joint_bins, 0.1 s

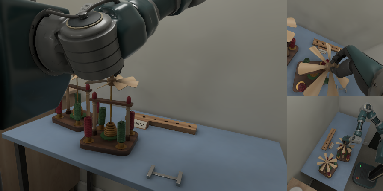R joints 120 23 -106 124 79 -93 122, 443 -4 1097, 1 -2 -100, 92 -40 2, 8, tips 14 33 124, 23 54 125, 6 57 125, -10 43 56, -22 41 51. Torso joints 722. Base. Camera -276 -384 1248, 91 31 -28, 34 -94 6

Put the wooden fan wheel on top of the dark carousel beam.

127 128 127 128 127 128 129 0 128 128 128 128 128 128 128 128 128 128 128 128 128 128 128 128 128 128 128
